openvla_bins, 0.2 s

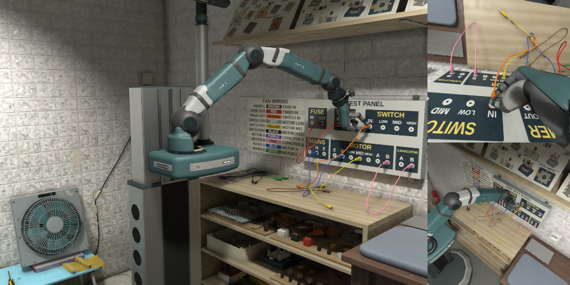R 620 -67 1577, 94 32 16, -35 91 24, 0, tips 16 37 123, 16 58 125, 6 45 63. Base. Camera 457, -1 -99 -14

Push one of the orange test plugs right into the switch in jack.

129 128 127 128 128 128 0 128 128 128 128 128 128 128 128 128 128 128 128
